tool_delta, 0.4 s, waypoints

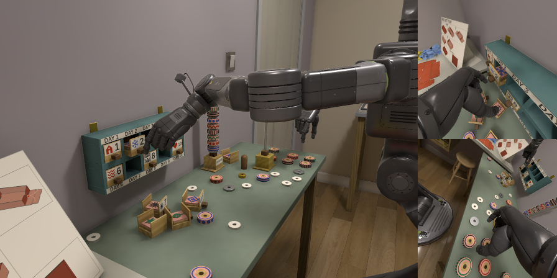R 411 367 1219, 1 100 0, -73 1 -69, 45, tips 15 6 124, 15 88 125, 6 44 74, -10 40 66, -21 39 59. L -148 274 833, -40 86 32, 63 1 77, 45, tips 15 -6 124, 15 -88 126, 7 -44 74, -10 -40 66, -22 -39 60. Base. Camera 499, 0 29 96, 100 1 0

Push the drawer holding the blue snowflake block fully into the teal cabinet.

R500500500500500500501t500500500i500500500m500500500r500500500l500500500 L524496515500500500501t500500500i500500500m500500500r500500499l501500500 B500500500
